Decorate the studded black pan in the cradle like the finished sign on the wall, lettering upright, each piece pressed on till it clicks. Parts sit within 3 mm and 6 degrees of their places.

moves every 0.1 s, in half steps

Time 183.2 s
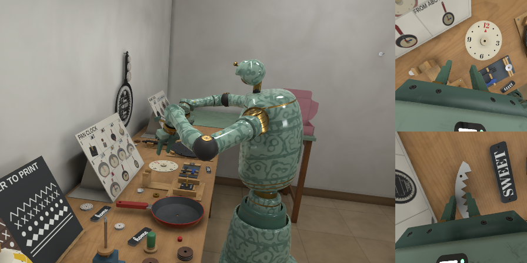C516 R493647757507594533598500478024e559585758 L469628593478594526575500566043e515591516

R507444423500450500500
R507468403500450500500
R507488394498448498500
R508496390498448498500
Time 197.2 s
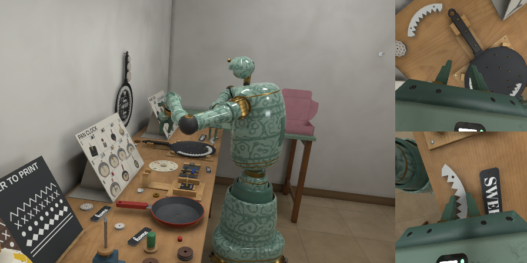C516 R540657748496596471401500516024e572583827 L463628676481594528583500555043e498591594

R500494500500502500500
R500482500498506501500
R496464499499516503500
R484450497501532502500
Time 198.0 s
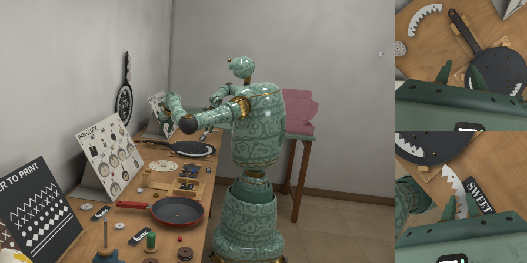C516 R530642744483596476419500558024e568577825 L463628676481594528583500555043e498591594

R449480463498550501500
R447488459501550502500
R452494453501550502500
R457498451498550501500
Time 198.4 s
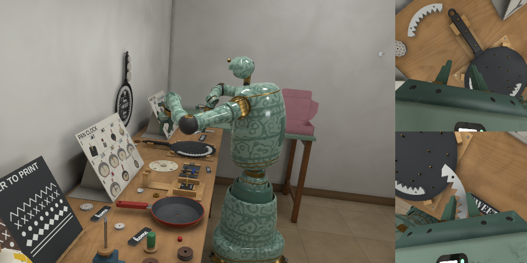C516 R519640735475596484446500584024e553578815 L463628676481594528583500555043e498591594

R463500449498550501500
R468500446501550502500
R474508444501548502500
R478516444498548501500
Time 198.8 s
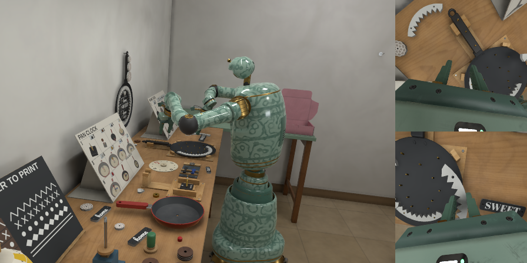C516 R512641724471595494477499597024e538580799 L463628676481594528583500555043e498591594

R483526453498546501500
R489534468500542500500
R496534482500532500500
R502528493501518502500
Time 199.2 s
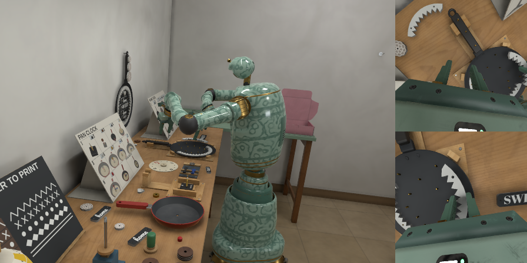C516 R509648717471596503510500600024e532586787 L463628676481594528583500555043e498591594

R502516499501508502500
hold
R502500499
R502500499
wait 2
R500500500500496500500
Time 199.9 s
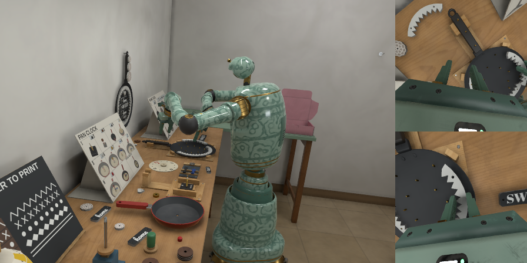C516 R509650717470595504512500599024e532587786 L463628676481594528583500555043e498591594

R499502498500494500500
R501506497500494500500
R502510499500494500500
R502512499
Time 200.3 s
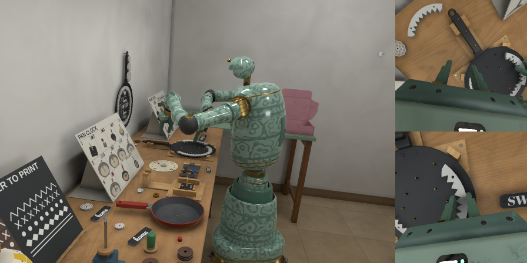C516 R509651716470595503507500600024e532588786 L463628676481594528583500555043e498591594

R502512499
R500510500e497496499
R500508500e497488499
R500504500e497488499
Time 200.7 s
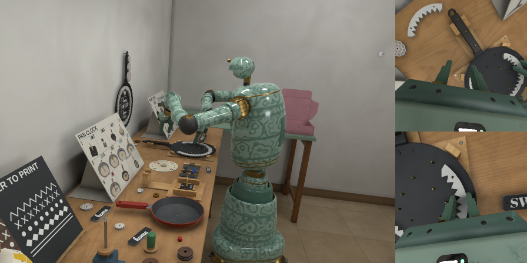C516 R509654716470595502507500600024e532588786 L463628676481594528583500555043e498591594

R502502499e497490499
Re498494501
hold
hold
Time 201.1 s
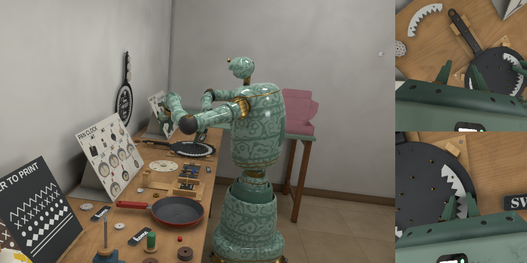C516 R510654716470595502507500600024e531586786 L463628676481594528583500555043e498591594

R500500500500500500510
R500500500500500500505
hold
hold
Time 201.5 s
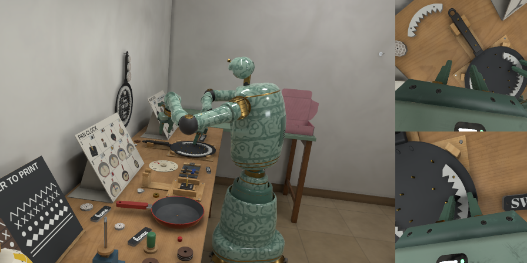C516 R509654716470595502507500600029e531586786 L463628676481594528583500555043e498591594

R502496499
R502490499
R500488500
R500490500
